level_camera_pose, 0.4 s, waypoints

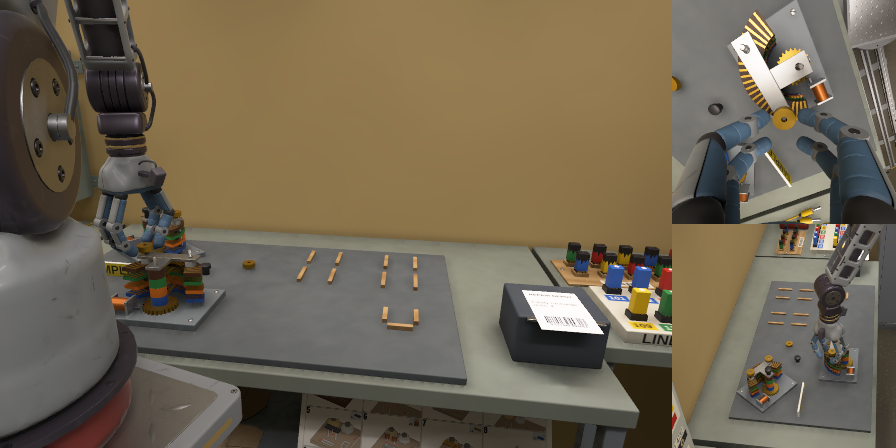R -332 270 733, 0 100 -1, -58 0 -81, 30, tips 18 -23 146, 18 23 147, -18 23 146, -18 -23 147. Base. Camera 388, 0 31 95, 100 -1 0
R417568433500600499442500419030t500500500i500500500m500500500r500500500 B500500500

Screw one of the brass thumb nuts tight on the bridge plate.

R416568431500600499500499400019t501504500i500493500m500494500r500507500
